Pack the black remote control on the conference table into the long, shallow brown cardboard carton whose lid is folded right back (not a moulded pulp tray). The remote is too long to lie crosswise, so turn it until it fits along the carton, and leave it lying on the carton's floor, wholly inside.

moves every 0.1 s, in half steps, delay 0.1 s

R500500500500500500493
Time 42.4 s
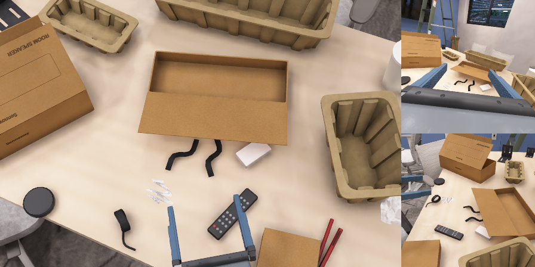C563 R498750339484517597599499517128e434665259

R503508505494504500500
R509520511484512499486
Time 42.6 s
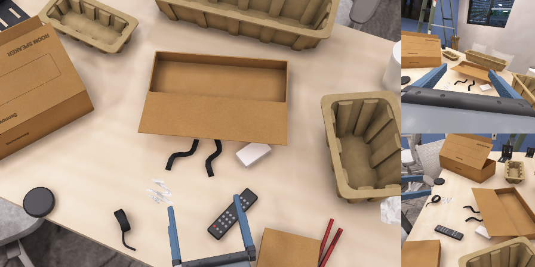C563 R498750339484517597599499517128e434665259

R514532516476518497500
R518540518471524498485
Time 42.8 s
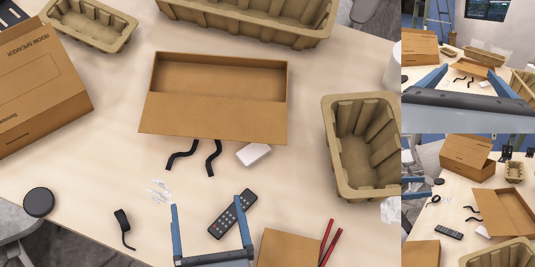C563 R500752341489524596599500511114e431665259

R518544516471526498500
R517548513471528500494
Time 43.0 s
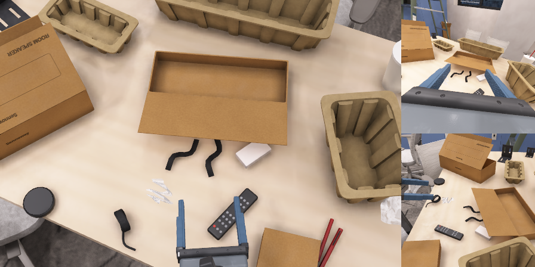C563 R502757343498534594600500502107e427664260

R517552513470528502500
R515552515472530503493
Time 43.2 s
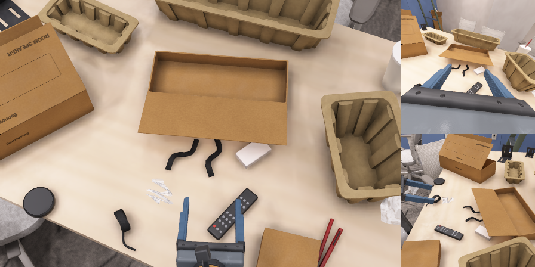C563 R504762344507544590600500492101e422663259

R517554513475532501500
R517558513475532501493
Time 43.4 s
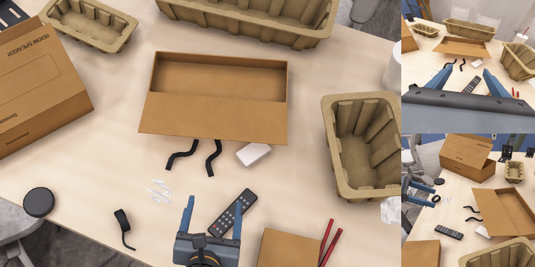C563 R505768346516552584598500481094e419663259

R518562511478534504500
R517562513480534505493
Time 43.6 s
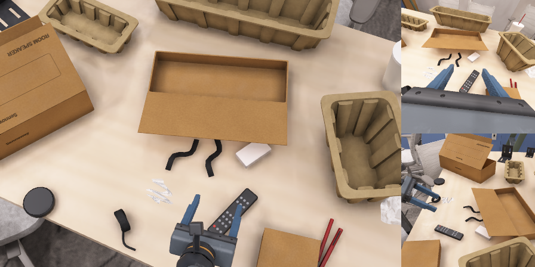C563 R507774347525560576595499470087e417662260

R517568513482536505500
R517574513484536506500
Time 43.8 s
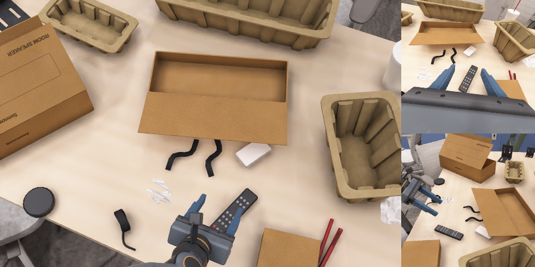C563 R509781349533565569591498458080e418663261

R516574511485534508500
R517578513485532510500
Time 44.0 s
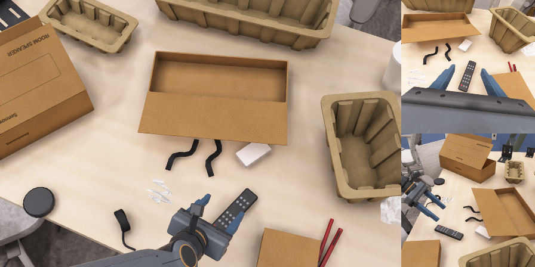C563 R511789350539570560584498447080e421663265

R513572512488526511500
R512558510491518510500
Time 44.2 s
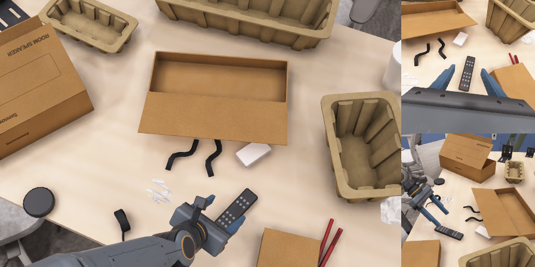C563 R513798351543574551578498437080e426665270

R509542507494512507500
R507532506496510505500
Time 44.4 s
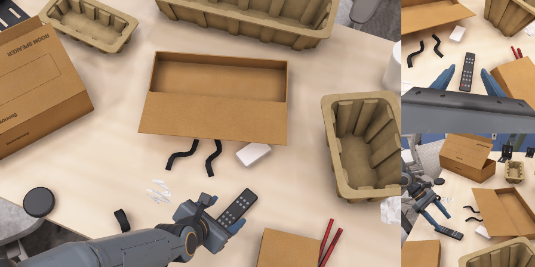C563 R514803352543577547574499433080e431666275

R503518503
hold
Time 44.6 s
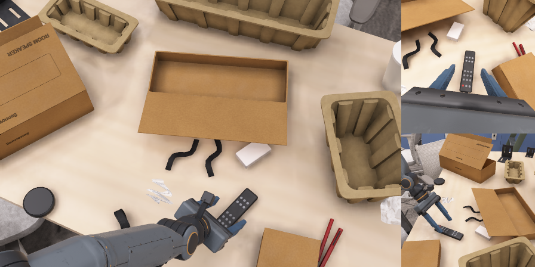C563 R514806353543578545572500431080e433668278

hold
R500500500
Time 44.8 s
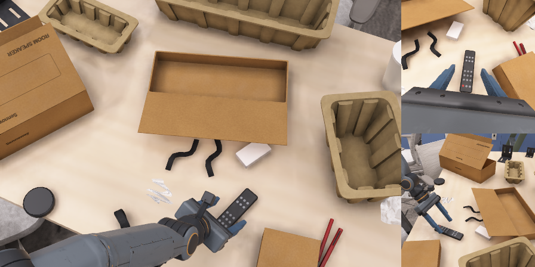C563 R514807353543578545572500431080e434668279

hold
R502502501
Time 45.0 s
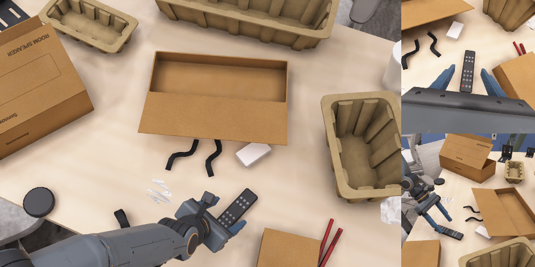C563 R514807353543578545572500431080e434668279

R507512504
R512524510
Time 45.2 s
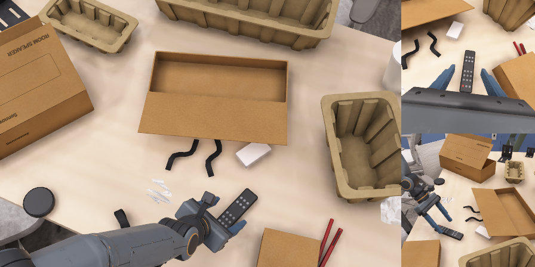C563 R515807353543578545572500431080e434668279

R515530513
R513528512
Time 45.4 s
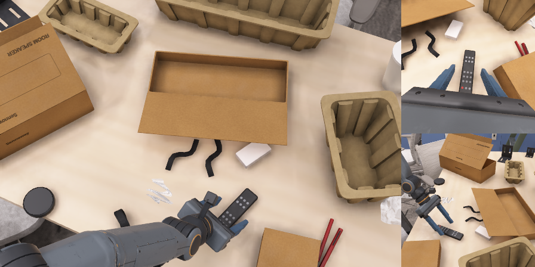C563 R516811354543578545572500431080e437669281

R510522509
R507516506500498500460
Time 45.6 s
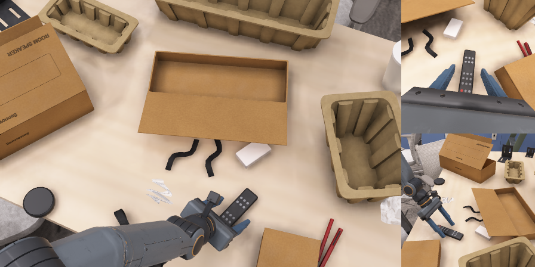C563 R517813355543578545572500431080e440671283

R505510504500498500460
R503504503500500500460
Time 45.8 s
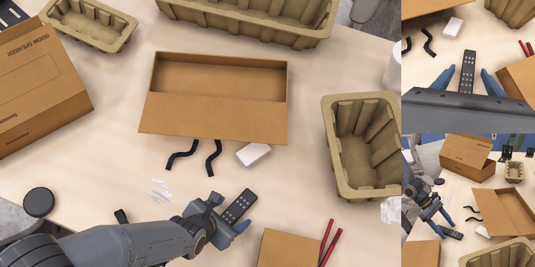C563 R518815356542579545573500431080e442672285

hold
R500500500500500500460
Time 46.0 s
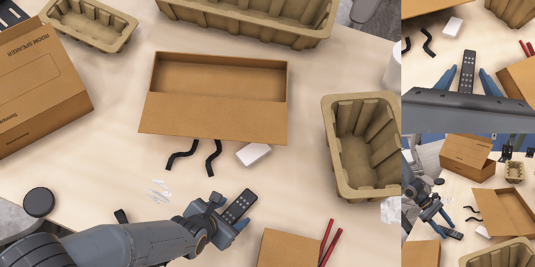C563 R518815356543579545573500431059e442672285

R500500500500500500460
R500500500500500500490
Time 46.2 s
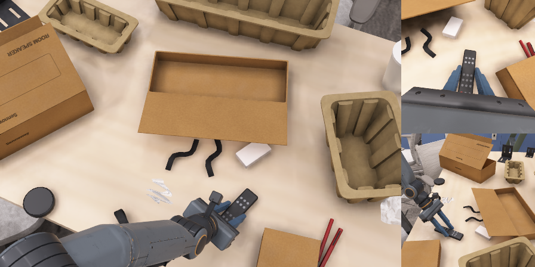C563 R518815356543579545573500431042e442672285

R500500500500500500490
R500500500500500500490
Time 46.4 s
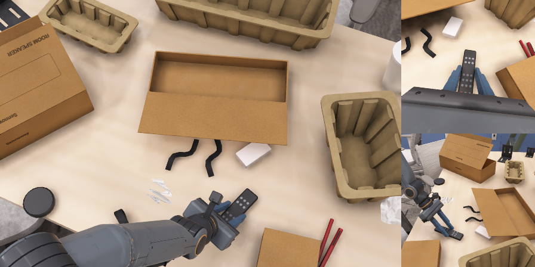C563 R518815356543579545573500431042e442672285

hold
hold
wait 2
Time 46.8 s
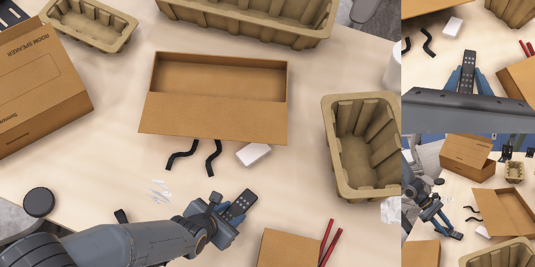C563 R518815356543579545573500431041e442672285

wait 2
R500486500
R501472502
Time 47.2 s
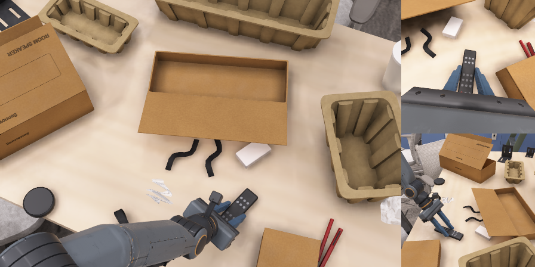C563 R518815356543579545573500431041e442672285

R507462506
R509460511
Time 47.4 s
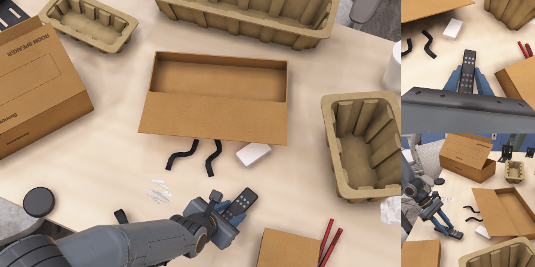C563 R518812356543579545573500431041e440671284

R509460511
R509466511
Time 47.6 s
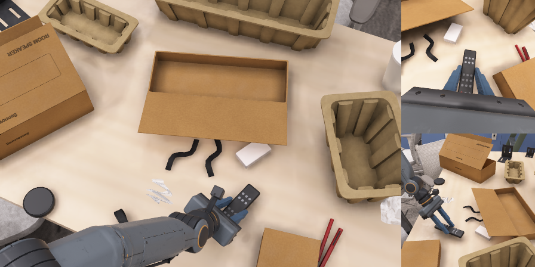C563 R519808357543579545572500431041e438670282

R513474512
R513478512
